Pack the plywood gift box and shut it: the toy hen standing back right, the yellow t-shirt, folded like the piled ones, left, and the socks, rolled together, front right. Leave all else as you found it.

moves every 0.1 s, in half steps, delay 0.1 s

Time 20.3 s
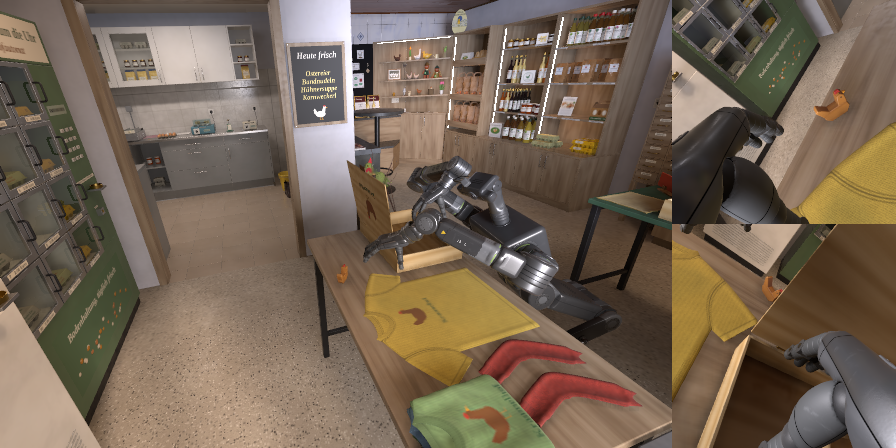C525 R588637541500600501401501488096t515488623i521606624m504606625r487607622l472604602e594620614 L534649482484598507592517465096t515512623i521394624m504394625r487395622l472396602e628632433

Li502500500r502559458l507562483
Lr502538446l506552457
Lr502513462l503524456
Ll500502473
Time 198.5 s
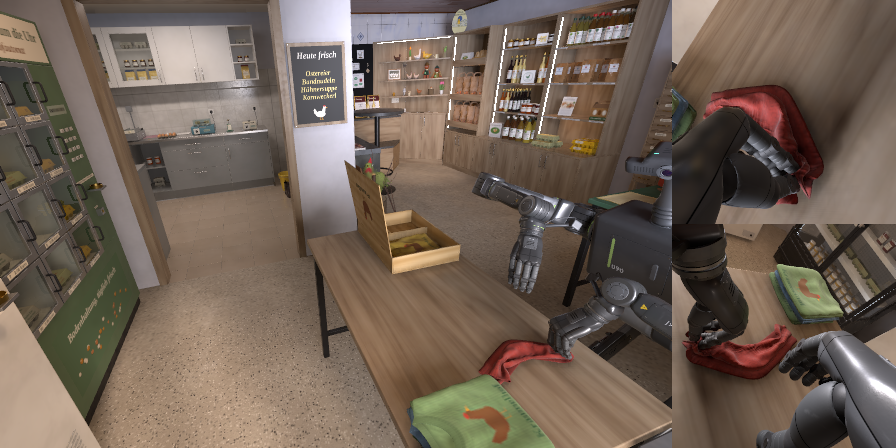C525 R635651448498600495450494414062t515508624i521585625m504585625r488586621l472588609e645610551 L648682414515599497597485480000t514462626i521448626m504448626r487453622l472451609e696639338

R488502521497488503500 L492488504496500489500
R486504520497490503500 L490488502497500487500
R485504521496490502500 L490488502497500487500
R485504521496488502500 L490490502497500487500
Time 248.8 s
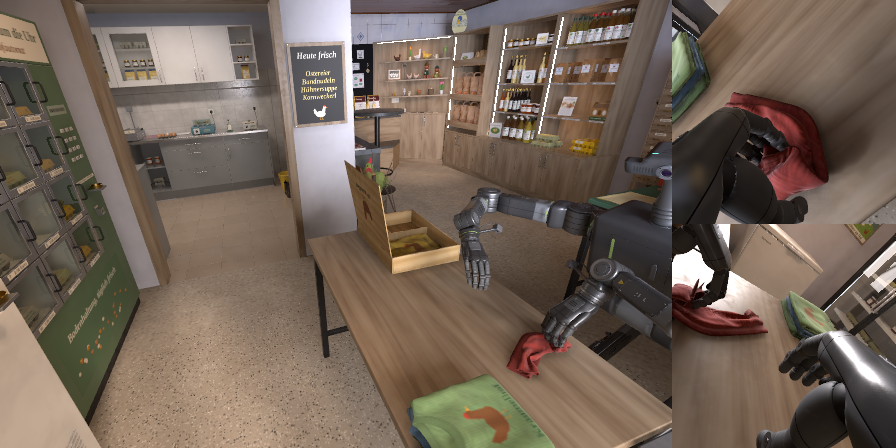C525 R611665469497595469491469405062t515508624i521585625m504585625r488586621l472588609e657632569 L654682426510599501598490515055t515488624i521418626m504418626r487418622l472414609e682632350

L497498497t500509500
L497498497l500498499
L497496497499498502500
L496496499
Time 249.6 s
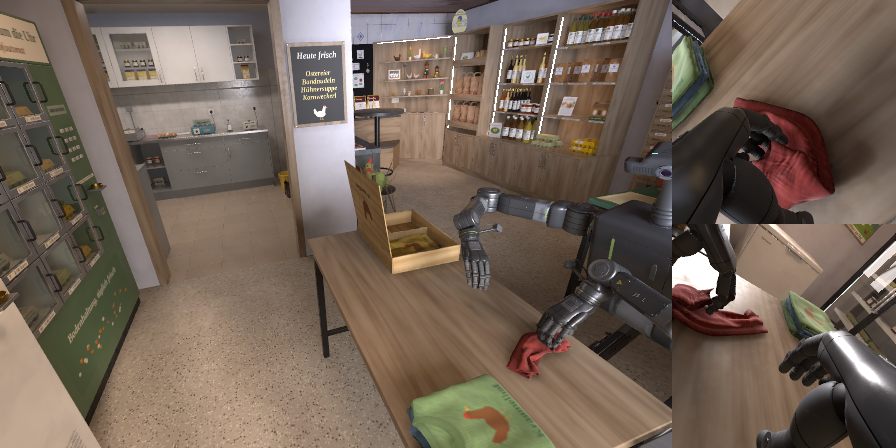C525 R611665469497595469491469405062t515508624i521585625m504585625r488586621l472588609e657632569 L651682426507600501598493516072t515497624i521410626m504410626r487410622l473411609e682632350

hold
hold
hold
L498486499499502504500
L496476499499504507500
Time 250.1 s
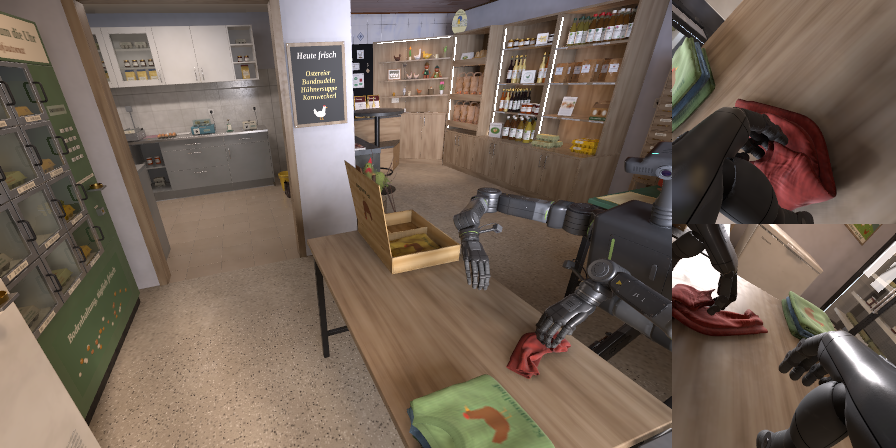C525 R611665469497595469491469405062t515508624i521585625m504585625r488586621l472588609e657632569 L650682426506600501599494516072t515497624i521410626m504410626r487410622l473411609e682632350

L497468500499504507500
L502470501499504507500
L506470499
L506470499499502504500
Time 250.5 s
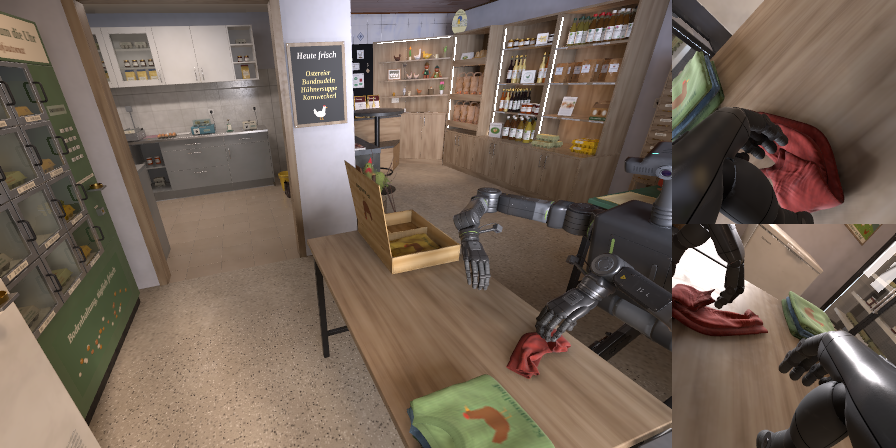C525 R611665469497595469491469405062t515508624i521585625m504585625r488586621l472588609e657632569 L650676426502600500599498513072t515497624i521410626m504410626r487410622l473411609e682629350

L504478498499502504500
hold
hold
hold
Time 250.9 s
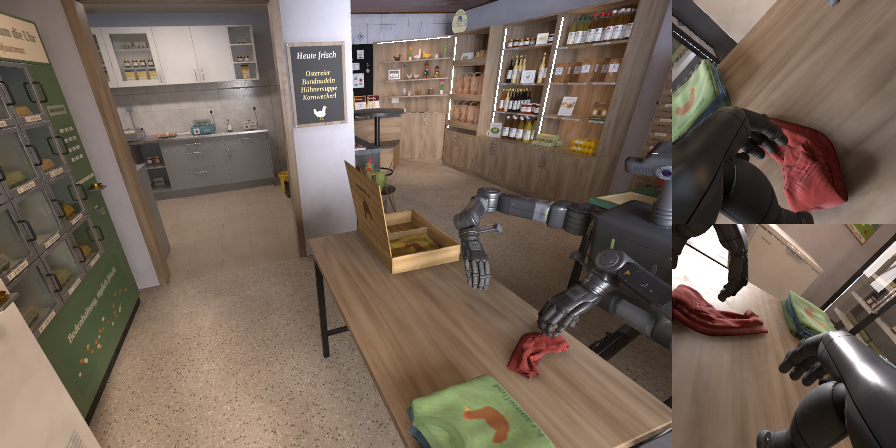C525 R611665469497595469491469405062t515508624i521585625m504585625r488586621l472588609e657632569 L650673426500600499599500512072t515497624i521410626m504410626r487410622l473411609e682627350

hold
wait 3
L504500501t500497500i500501500m500502500r500501500l499500500
L507504501502502501500t500491500i500507500m500507500r500506500l499505500
L510506503500504503500t500487500i500511500m500512500r500511500l500510500
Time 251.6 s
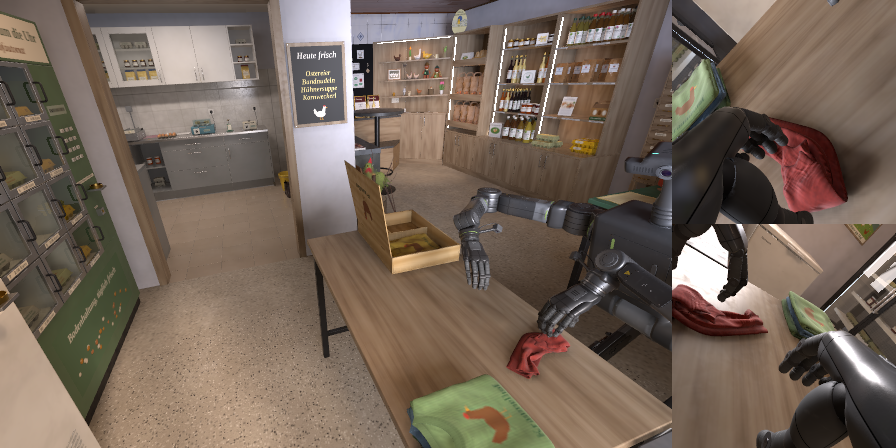C525 R611665469497595469491469405062t515508624i521585625m504585625r488586621l472588609e657632569 L650674426500600500599500512066t515494624i521412626m504412626r487411622l473413610e682628350

L510508503500506503500t500488500i500511500m500512500r500511500
L512508505499506504500t500489500i500512500m500512500r500512500l500509499
L510510503502504504500t500490500i500512500m500511500r500512499l500509500
L512510502502504504500i500505500m500506500r500506499l500504500e503502497
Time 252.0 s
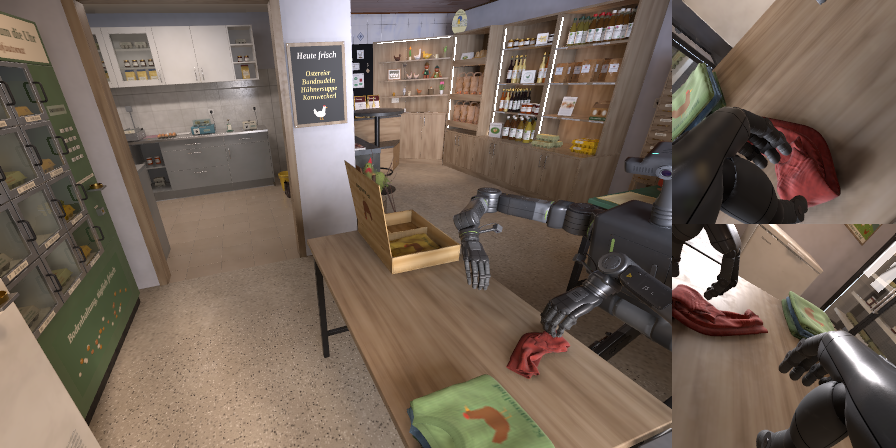C525 R611665469497595469491469405062t515508624i521585625m504585625r488586621l472588609e657632569 L652676427497600500600503508037t515479624i521427626m504428626r487427622l473426609e682629350

L510512501500504503500t500498500i500504500m500504500r500505500l500503500
L508512499499504504500t500502500
L509512502499504504500t500497499i500505499m500503499
L509512502501504506500t500499500i500501500m500501500
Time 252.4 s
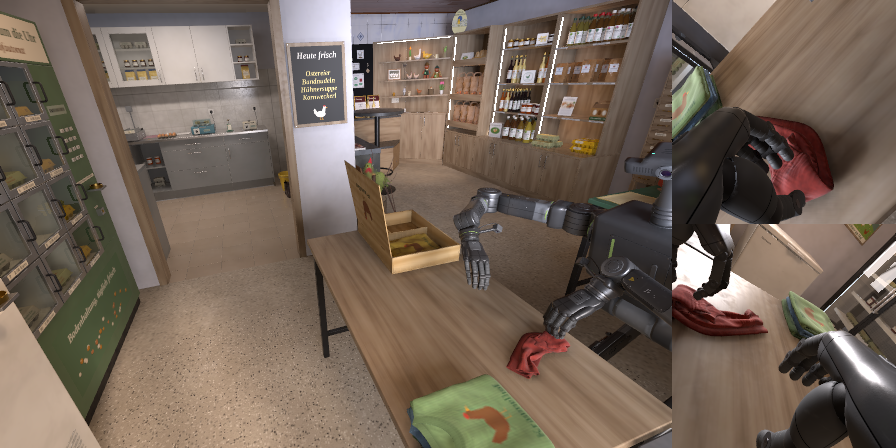C525 R611665469497595469491469405062t515508624i521585625m504585625r488586621l472588609e657632569 L653679427495600500600505505030t515477624i521432625m504432625r487431622l473429609e683630349

L509514502t500497500i500502500m500501500
L508514499500502503500t501493499i500503499m500501499
L508516499500502503500t500499500i500499500m500499500
L508516499500502503500
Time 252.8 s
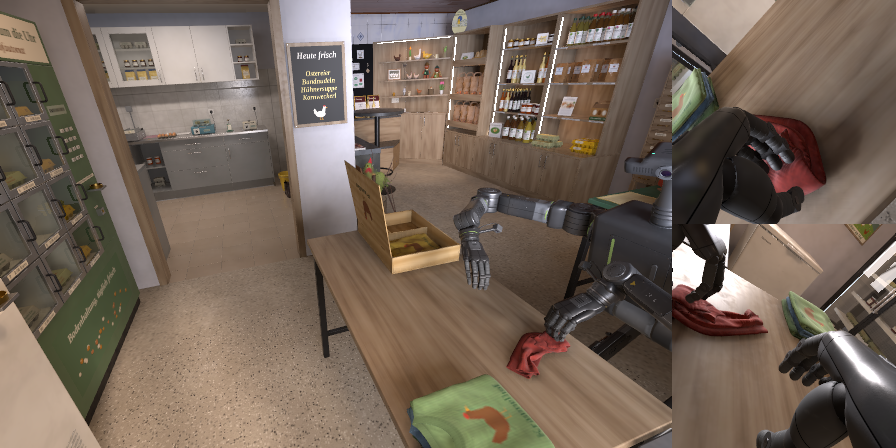C525 R611665469497595469491469405062t515508624i521585625m504585625r488586621l472588609e657632569 L654682428492600500600508504023t516471624i521434625m504433625r487431622l473429609e683633349

L506516499502502504500
L504512498499502504500
L504510498500502503500
Lt500501500
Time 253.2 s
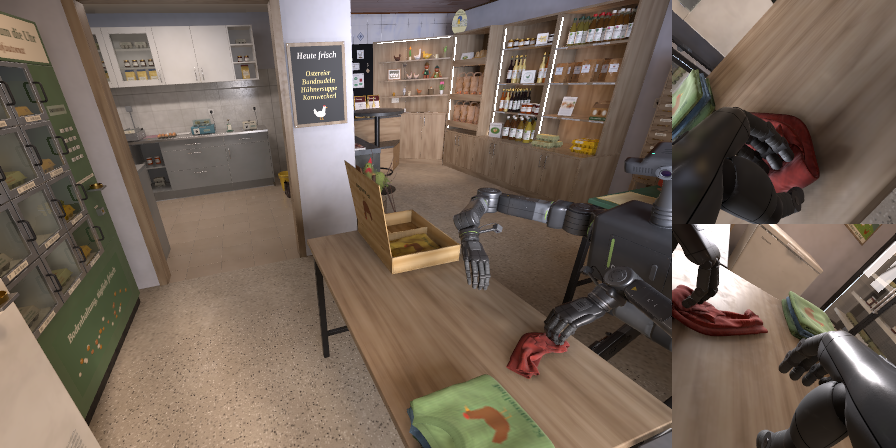C525 R611665469497595469491469405062t515508624i521585625m504585625r488586621l472588609e657632569 L655685428490599500599510502027t515474624i521432625m504432625r487431622l473429609e683635349

hold
hold
L503498500499500502500t500498500i500503500m500503500r500504500l500503500
Lt500496500i500505500m500505500r500506500l500505500
L504500498i500505500m500505500r500506500l500505500
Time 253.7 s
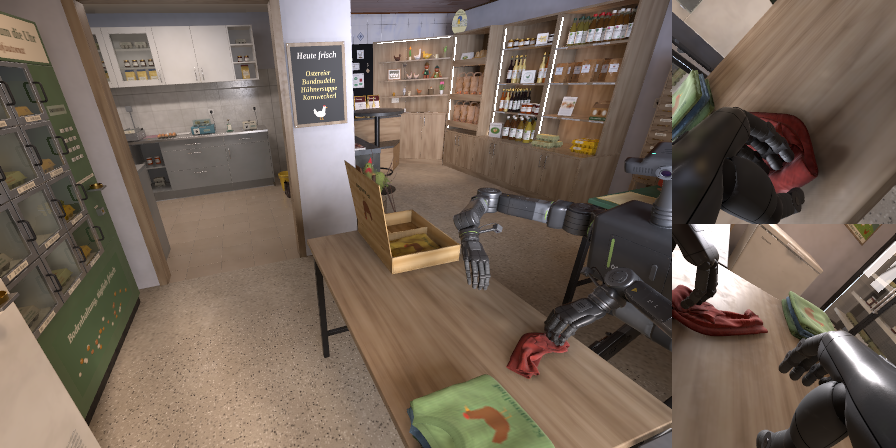C525 R611665469497595469491469405062t515508624i521585625m504585625r488586621l472588609e657632569 L655685428489599500599511502024t515473624i521434625m504434625r487435622l472431609e683635349

Lt500496500i500505500m500505500r500506500l500505500
Lt500497500i500505500m500505500r500506500l500505500
Lt500497500i500505500m500505500r500506500l500505500
Lt500496500i500506500m500506500r500506499l500505500
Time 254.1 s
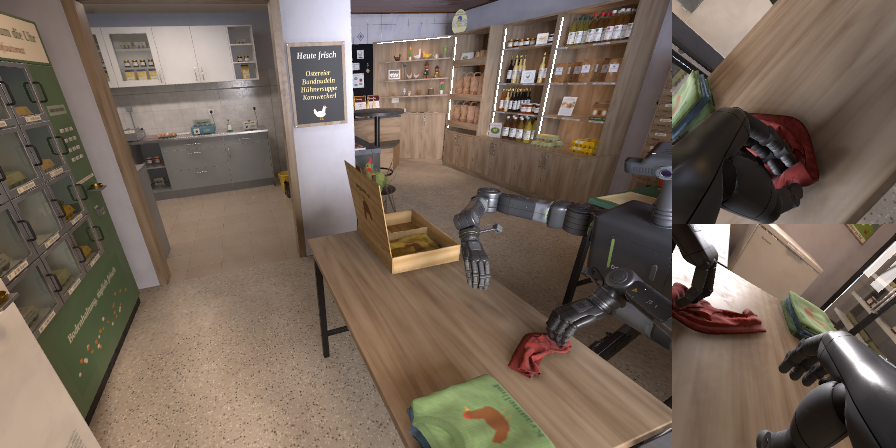C525 R611665469497595469491469405062t515508624i521585625m504585625r488586621l472588609e657632569 L655685428489599500599511502014t515469624i521440626m504440626r487442622l472438609e683636349

Lt500496500i500506500m500506500r500506499l500505500
Lt500496500i500506500m500506500r500506500l500505500
Lt500496500i500507499m500506499r500505500l500505500
Lt500495500i500507499m500506499r500505500l500505500
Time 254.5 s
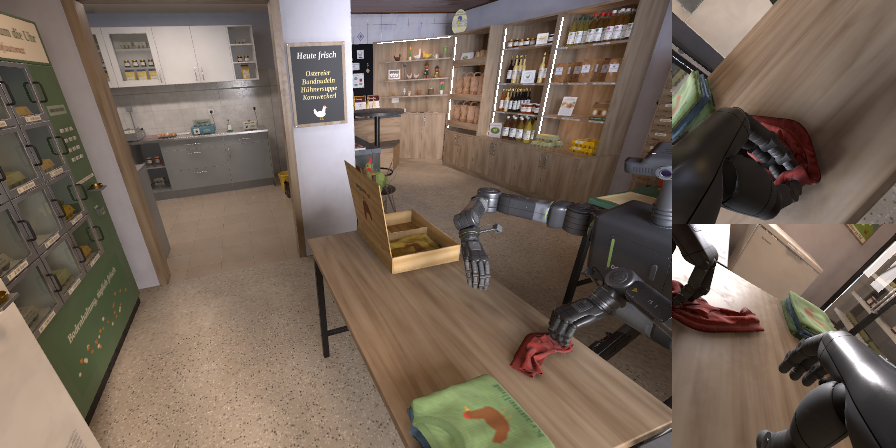C525 R611665469497595469491469405062t515508624i521585625m504585625r488586621l472588609e657632569 L655685428489599500599511502005t515466625i521446626m504446626r487449622l472444609e683635349

Lt500494500i500507499m500506500r500504500l500505500
Lt500493499m500506499l501506500
Lm501502499
Lt500486496i499508497m501504498
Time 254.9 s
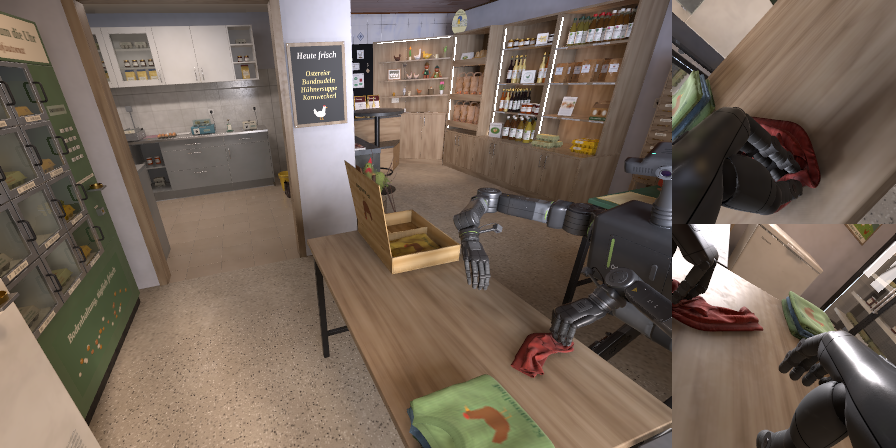C525 R611665469497595469491469405062t515508624i521585625m504585625r488586621l472588609e657632569 L655685428489599500599511502002t515466626i522449626m503449626r487453622l472450609e683635349

Lt501481494i498511496m501505497
Lt501480493
hold
L501500498
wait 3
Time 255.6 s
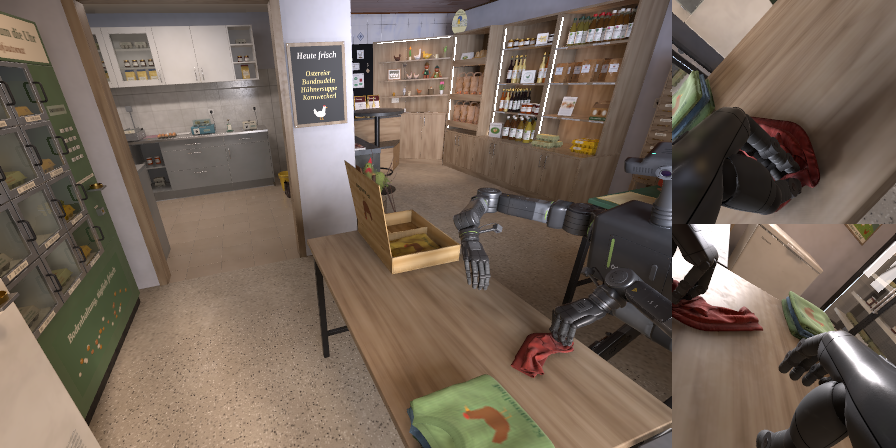C525 R611665469497595469491469405062t515508624i521585625m504585625r488586621l472588609e657632569 L655685428489599500599511502001t515465625i521449626m504449626r487453622l473451609e683635349

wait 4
L501496498500500497500
L501492498499498494500
L498488499499498492500
L497486497499498492500
L496484499499498492500
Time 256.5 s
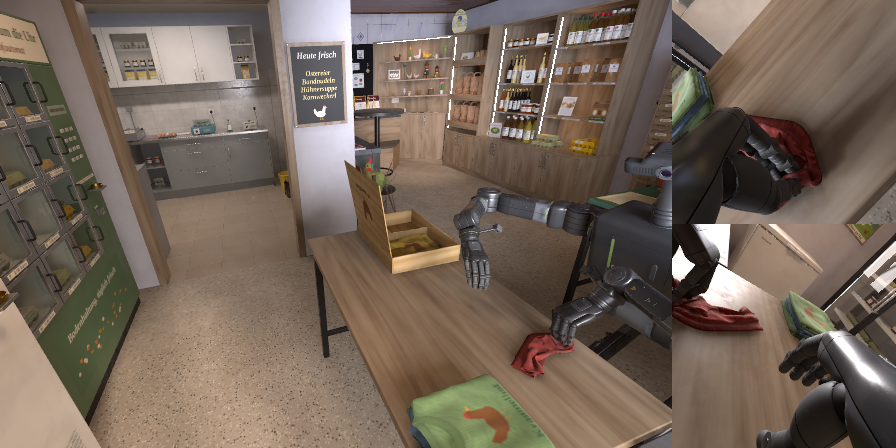C525 R611665469497595469491469405062t515508624i521585625m504585625r488586621l472588609e657632569 L655684428494600499600506503000t515464625i521449626m504449626r487453622l473451609e683634349

L498484499501498490500
L497484500501498490500
L497486497501498490500
L497488497501498490500
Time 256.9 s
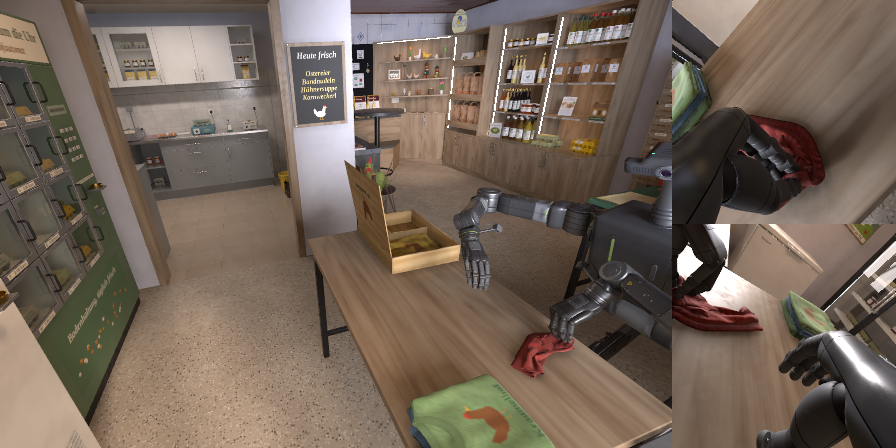C525 R611665469497595469491469405062t515508624i521585625m504585625r488586621l472588609e657632569 L654681428501600499600499504000t515464625i521449626m504449626r487453622l473451609e683632349

L497488497501496490500
L497486497502496491500e500486503
L496486499502496491500
L497488497502496491500
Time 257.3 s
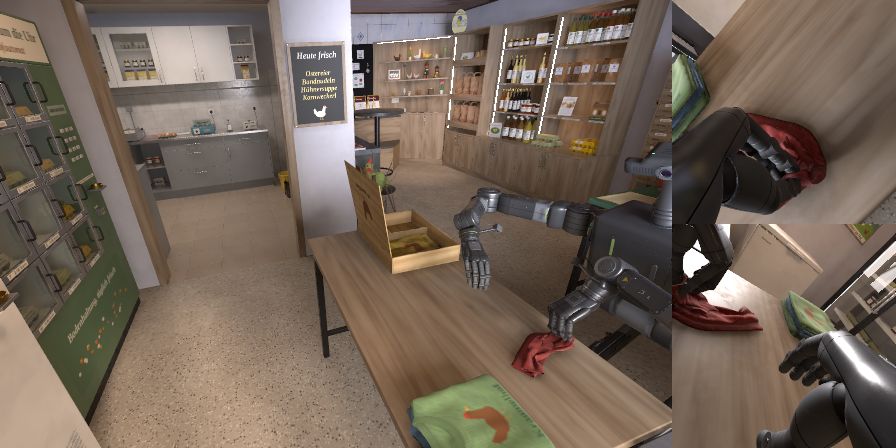C525 R611665469497595469491469405062t515508624i521585625m504585625r488586621l472588609e657631569 L653679427507600500600493506000t515464625i521449626m504449626r487453622l473451609e683629350

L495490496501496490500
L495488496501496490500
L494488498502496491500
L495488496502496491500
